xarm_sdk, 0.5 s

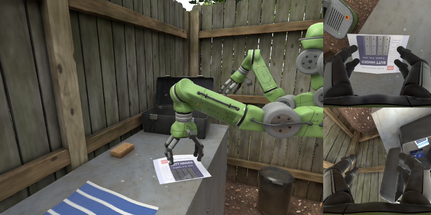R 464 -371 234, 52 -23 -82, 36 93 -4, 99, tips 18 -58 147, 18 58 147, -18 58 147, -18 -58 146. L 524 264 72, 0 -1 -100, 78 63 0, 91, tips 18 53 147, 18 -53 147, -18 -53 147, -18 53 147. Camera 292 887 427, 45 -86 -23, -89 -45 -3
right.set_servo_cartesian([464.0, -371.3, 233.7, -177.5, 34.9, 160.4])
right.set_gripper_position(669)
right.move_thumb(18.4, -57.7, 146.7)
right.move_index(18.4, 57.5, 146.5)
right.move_middle(-18.4, 57.5, 146.6)
right.move_ring(-18.4, -57.6, 146.4)
left.set_servo_cartesian([524.2, 264.3, 72.1, -179.7, 0.3, 128.8])
left.set_gripper_position(611)
left.move_thumb(18.4, 53.4, 147.0)
left.move_index(18.4, -53.3, 146.9)
left.move_middle(-18.4, -53.4, 146.8)
left.move_ring(-18.4, 53.4, 146.6)

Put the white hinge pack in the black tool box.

right.set_servo_cartesian([464.4, -371.9, 232.8, -177.5, 34.9, 160.4])
right.set_gripper_position(670)
right.move_thumb(18.4, -57.8, 146.7)
right.move_index(18.4, 57.6, 146.6)
right.move_middle(-18.4, 57.6, 146.6)
right.move_ring(-18.4, -57.7, 146.4)
left.set_servo_cartesian([524.1, 265.3, 60.3, -180.1, 0.2, 128.3])
left.set_gripper_position(613)
left.move_thumb(18.4, 53.5, 147.0)
left.move_index(18.4, -53.6, 146.9)
left.move_middle(-18.4, -53.8, 146.8)
left.move_ring(-18.4, 53.7, 146.5)
